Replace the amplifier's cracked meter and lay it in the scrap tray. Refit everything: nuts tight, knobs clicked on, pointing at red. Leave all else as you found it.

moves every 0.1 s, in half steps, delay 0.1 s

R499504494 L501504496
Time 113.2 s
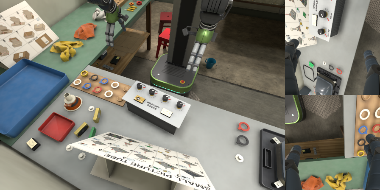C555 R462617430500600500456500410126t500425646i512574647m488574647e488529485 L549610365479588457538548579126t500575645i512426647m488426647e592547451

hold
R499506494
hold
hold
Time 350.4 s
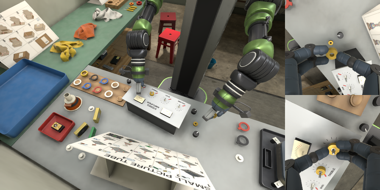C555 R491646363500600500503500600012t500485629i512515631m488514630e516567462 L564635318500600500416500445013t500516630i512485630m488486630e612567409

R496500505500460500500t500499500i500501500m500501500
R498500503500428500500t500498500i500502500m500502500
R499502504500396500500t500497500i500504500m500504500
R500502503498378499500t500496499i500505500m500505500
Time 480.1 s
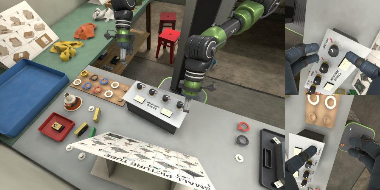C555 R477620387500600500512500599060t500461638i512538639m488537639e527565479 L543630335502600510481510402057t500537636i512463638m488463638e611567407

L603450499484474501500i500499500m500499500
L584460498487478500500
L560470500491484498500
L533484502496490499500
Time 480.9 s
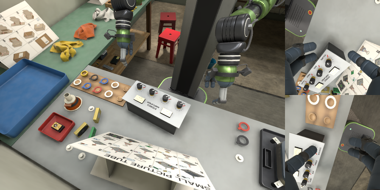C555 R477620387500600500512500599060t500461638i512538639m488537639e526565479 L562620334500600500498500400060t500539637i512462639m488462639e620566417

hold
hold
hold
hold
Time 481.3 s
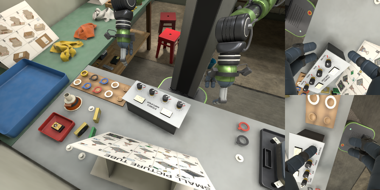C555 R477620387500600500512500599060t500461638i512538639m488537639e526565479 L563620334500600500498500400060t500539637i512462639m488462639e621566418

hold
hold
hold
hold
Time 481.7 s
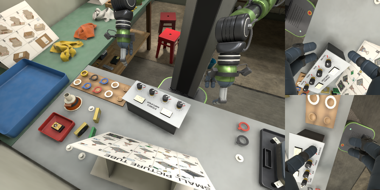C555 R477620387500600500512500599060t500461638i512538639m488537639e526565479 L563620334500600500498500400060t500539637i512462639m488462639e621566418

done
